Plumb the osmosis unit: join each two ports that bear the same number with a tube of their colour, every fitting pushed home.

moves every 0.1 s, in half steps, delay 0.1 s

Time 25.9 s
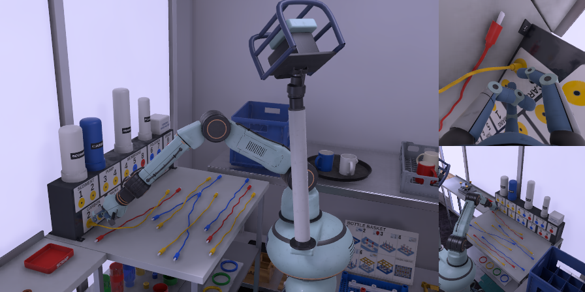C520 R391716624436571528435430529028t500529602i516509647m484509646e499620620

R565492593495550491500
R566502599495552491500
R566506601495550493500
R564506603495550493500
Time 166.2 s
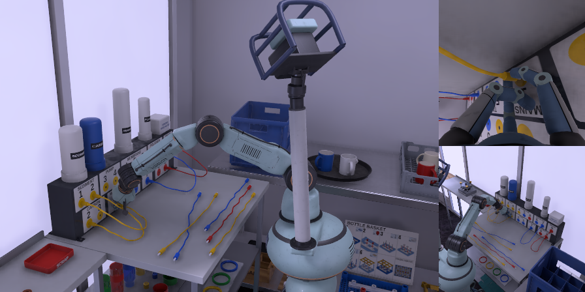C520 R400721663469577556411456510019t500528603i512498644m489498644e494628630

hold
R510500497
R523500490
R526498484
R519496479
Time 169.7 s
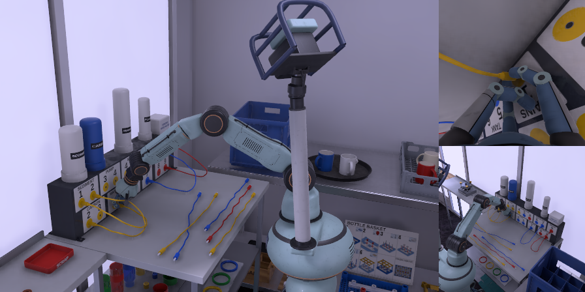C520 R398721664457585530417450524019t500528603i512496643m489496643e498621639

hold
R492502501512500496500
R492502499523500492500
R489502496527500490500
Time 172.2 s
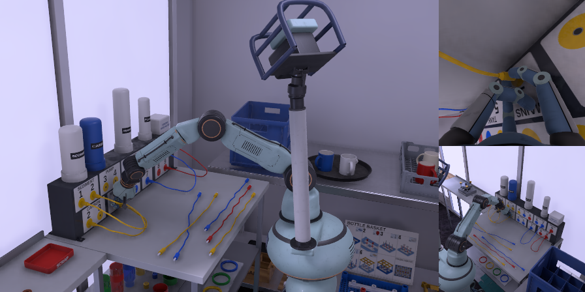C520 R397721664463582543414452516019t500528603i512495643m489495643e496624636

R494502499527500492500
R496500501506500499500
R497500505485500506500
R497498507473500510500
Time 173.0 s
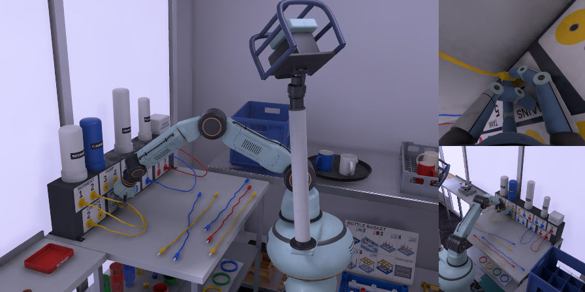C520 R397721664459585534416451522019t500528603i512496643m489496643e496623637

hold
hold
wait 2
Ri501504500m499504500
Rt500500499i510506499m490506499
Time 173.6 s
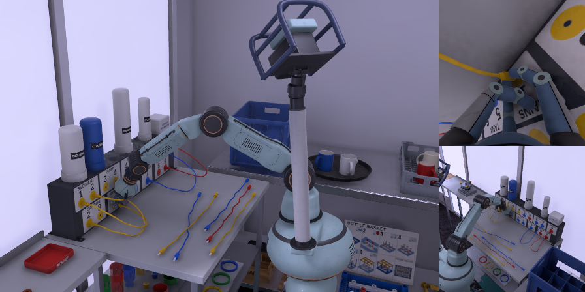C520 R397721664457586529417450524019t500528603i512496643m489496643e498621639

hold
Ri510505498m490505498
Rt500498496i512507501m488507501
R500500500500500500500t500497498i508505502m492505502
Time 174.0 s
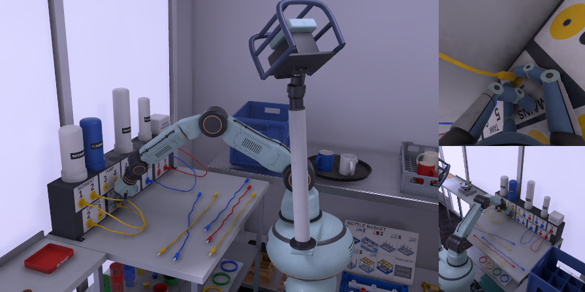C520 R397721664457585529417450524029t500528601i520501641m480501641e497621640

Rt500498497i508505504m494503503
Rt500501502i508506505m495504504
Rt500502504i508508505m495504505
Ri506508504m497505504
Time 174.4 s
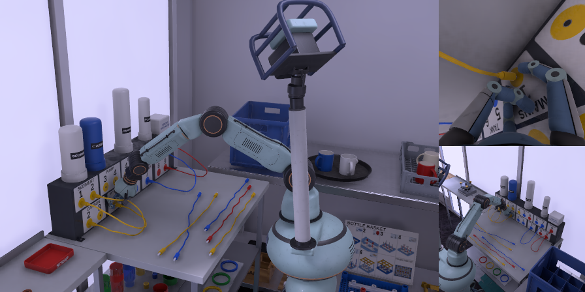C520 R397721664457585529417450524039t500526599i528504644m473504644e498621639

Ri502508502m499504502
Ri497507499m503503499
R496500501500500502500i494506497m505503497
R506504501503500510500i493506497
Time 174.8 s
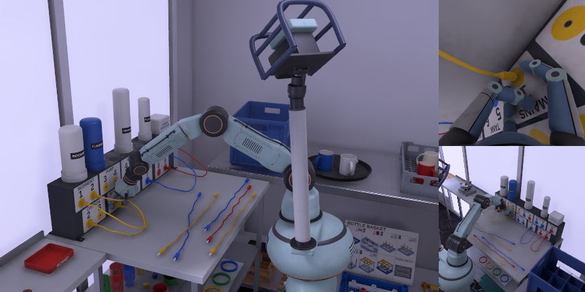C520 R398721664457585529417450524043t500528603i530506645m471506646e498621639

R516506500507498517500i491505497m504502497
R521508495507498521500i493501497m501499498
R525508492507498519500i497498501m501500501
R525510492507498517500i500499503m501502503
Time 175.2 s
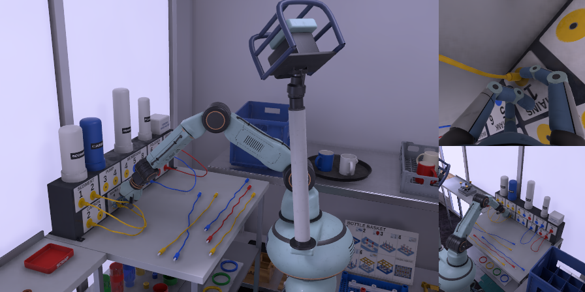C520 R401722664446578533424438520035t500528603i521511641m476508642e500617639

R521510493507496517500i500500504m502503504
R513504492504496514500i500502503m502503502
R505500495501498508500m502502501
hold
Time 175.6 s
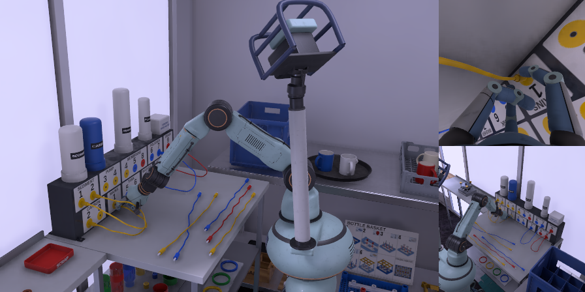C520 R405724662437570534430430516035t500528603i522511646m477511646e502615638

hold
hold
Ri491496500m508496501
Ri484492493m516492493
Ri484491492m516491492
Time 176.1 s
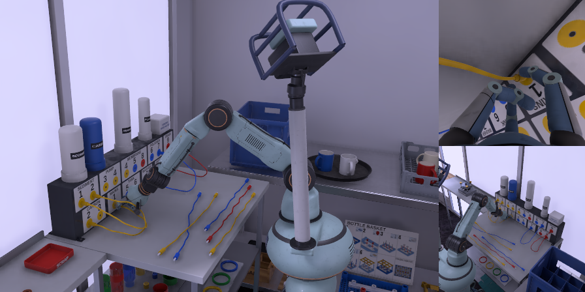C520 R405724662437570534431430516031t500528603i518510646m481510647e502615638

Ri485491491m516491491
Ri485492490m515492490
Ri486495491m516494489
Rm517497490
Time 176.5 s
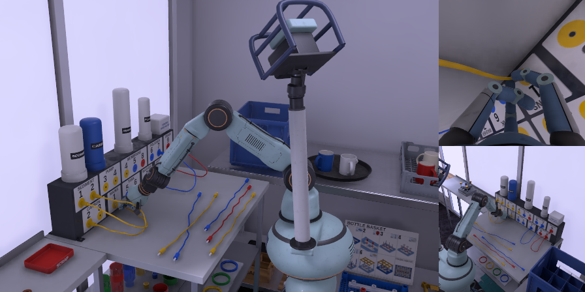C520 R405724662437570534431430516015t500528603i510501641m491502641e502615638

hold
Ri487499493m516498491
Rt500500498
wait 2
R494496501
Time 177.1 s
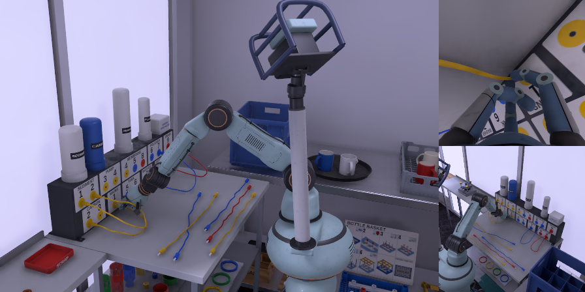C520 R405724662437570534431430516015t500528601i510500641m492501641e502615638

R486492504
R479492507
R473494508
R469496511t500500502
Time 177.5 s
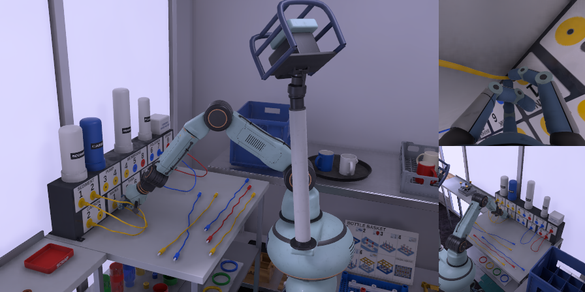C520 R403723663437570534430430516016t500528601i510495639m492496639e501615638

R466494513i487507497m514506495
R462494514i487508497m515507494
R462494514t500500498i489508498m512508497
R466496513
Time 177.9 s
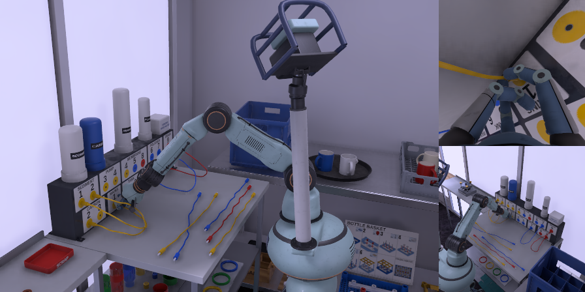C520 R399722664438571534430431516024t500528603i510487634m492487634e500617639

hold
hold
hold
R491502505
R504504501
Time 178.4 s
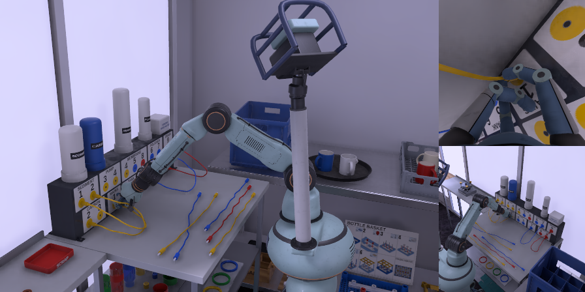C520 R398722664438571534430431516025t500528600i510486633m492486633e500618639

R514504496
R517504495
R512502496t500500502i488503496m512504495
Rt500500499m512500493
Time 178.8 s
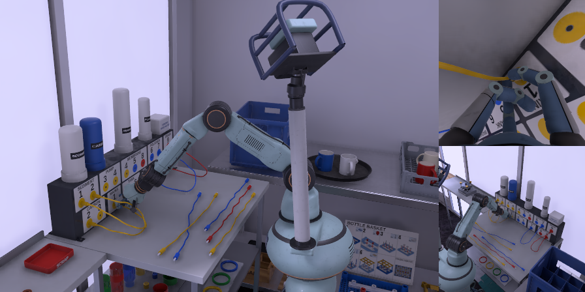C520 R401722663437570534430430516016t500528600i511496639m492496639e501616638

Ri488500495m512499494
Ri489501495m512500494
Ri507504501m491505504
Rt500500501i507505499m491505502
Ri507504499m492505500
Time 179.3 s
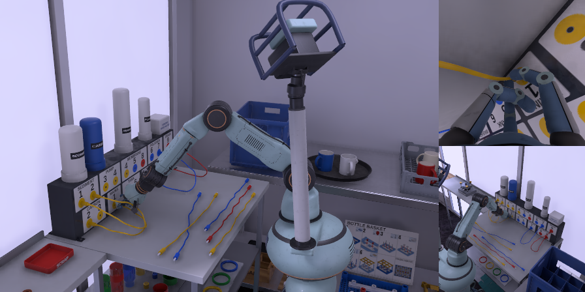C520 R402722663437570534431430516016t500528599i511499640m492499640e501615638

Rt500500502i509507502m490506502
Rt500500502i503506505m494507504
Ri497504504m499505504
Ri495502503m502503503
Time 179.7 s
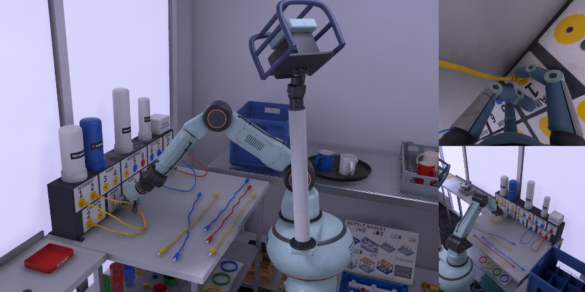C520 R402722663437570534431430516030t500528601i520506641m481506643e501615638

Rt500500498i497502503m503501502
hold
Rm501501501
hold
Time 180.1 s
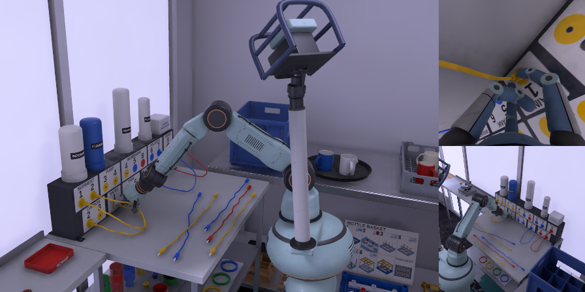C520 R402722663437570534431430516028t500528600i517509646m483509646e501615638

hold
R502494500501500494500t500500501m501500500
R506486497500500486500
R507482495499500480500t500500502
R509478493498498476500i500500501
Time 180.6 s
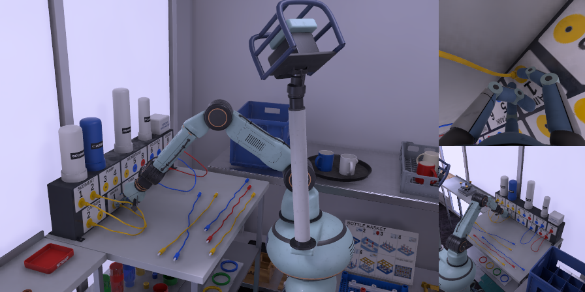C520 R403720663442574534426435516028t500528601i517509646m483510646e502614638

R519458481492484477500
R532434469487470480500
R540426457485462484500
R544432447484456488500
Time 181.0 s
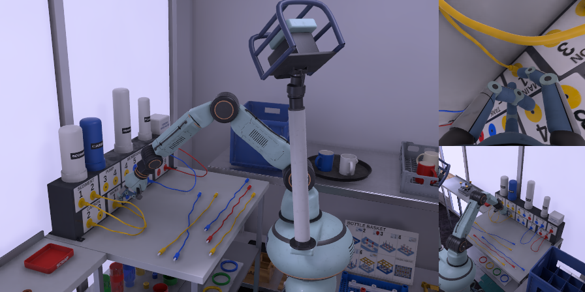C520 R408710657450584521415447507028t500528602i517509647m484510646e508607638

R550448434485452492500
R562466418485446494500
R571490406488442498500
R572514404488440502500
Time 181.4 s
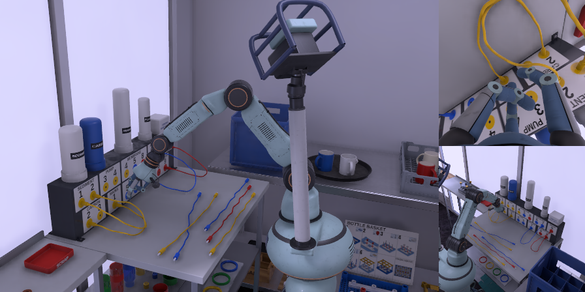C520 R419700641451587494415451480028t500528602i517509647m484510646e520596639

R570530404492440503500
R568538405497438507500
R569542407499440506500
R569542408500440500500
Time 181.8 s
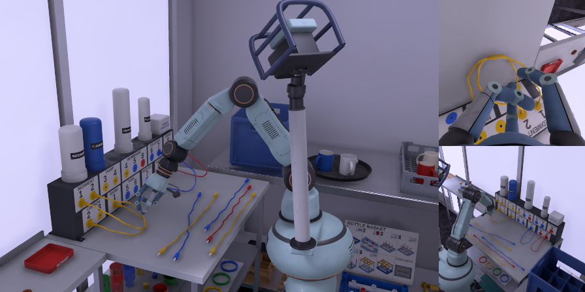C520 R434706619456584470434447447028t500528602i517509647m484510646e524592637

R567540409503440493500
R562538414504444489500
R555536423504452489500
R545528438505462493500
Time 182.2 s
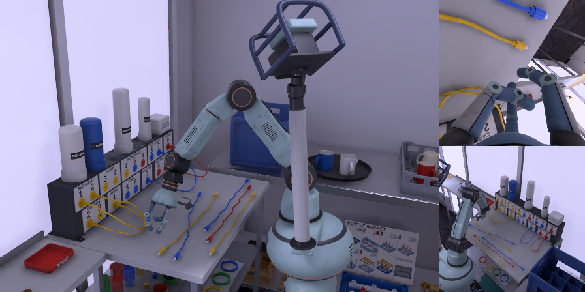C520 R449715599476587457460451423028t500528602i517509647m484510646e521594632

R530518459503476495500
R514508484
hold
hold
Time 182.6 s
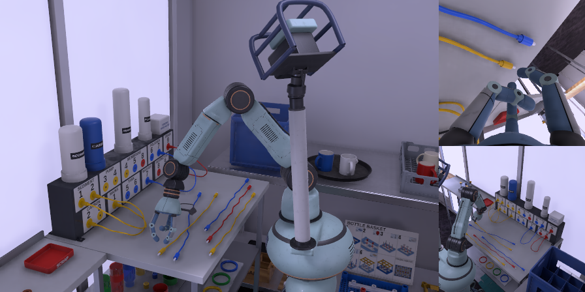C520 R454718591484588456470453417028t500528602i517509647m484510646e519596628

hold
hold
R502516500500506500500
R502532502500512500500
R502538502500512500500
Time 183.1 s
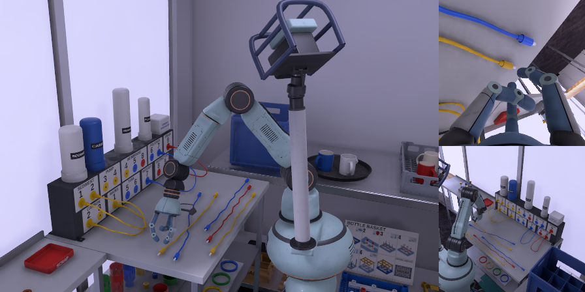C520 R454719591483588456469453417028t500528602i517509647m484510646e518596628

R502536502500510500500
R502530502
R502522502500502500500
R500510500
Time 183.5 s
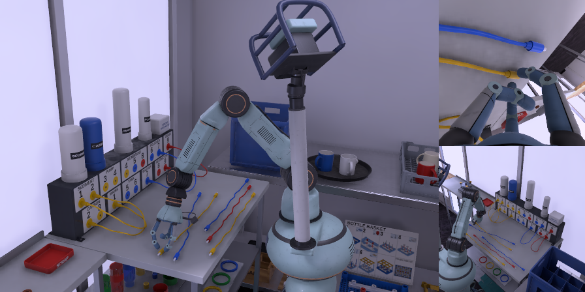C520 R455727592481588457463453420028t500528602i517509647m484510646e515599627

hold
R500500500
hold
hold
Ri483491493m517490493
